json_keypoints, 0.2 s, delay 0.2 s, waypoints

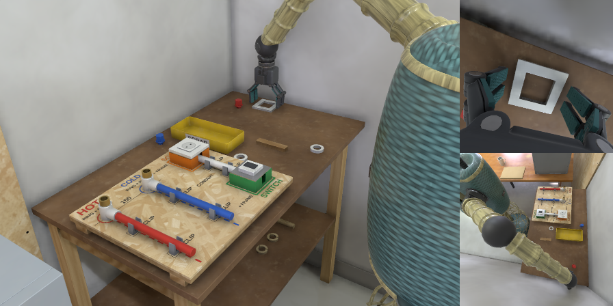R 800 -634 17, 0 0 -100, -100 -2 0, 104. Base. Camera 10 809 739, 48 -72 -50, -84 -54 -3
{"arm": {"points": [800.3, -633.1, 136.7, 861.8, -632.4, 16.4, 737.6, -634.9, 17.0]}, "base": [0.0, 0.0, 0.000]}

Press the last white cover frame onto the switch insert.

{"arm": {"points": [799.5, -633.0, 132.8, 861.3, -631.9, 12.7, 737.1, -635.6, 13.0]}}
